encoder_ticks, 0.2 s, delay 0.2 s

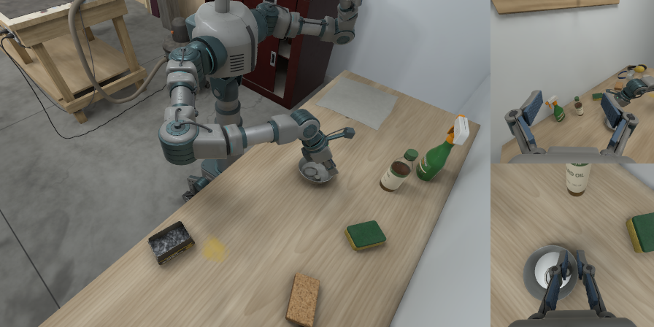R joints 94 52 -92 107 -103 56 18, 575 -171 986, 46 33 -82, 64 -77 5, 16. L joints 77 40 -19 129 -117 78 20, 463 134 1371, 79 -61 -7, -60 -76 -24, 96. Torso joints 342. Base. Camera 655 -752 1632, -37 51 -77, 80 60 1
3117,2644,1003,3270,880,2690,2256,16,2927,2502,1836,3519,716,2932,2271,96,342,0,0,2048

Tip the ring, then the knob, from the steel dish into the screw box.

3034,2617,1096,3027,1279,2741,1699,22,2927,2501,1836,3519,716,2932,2272,96,342,0,0,2048
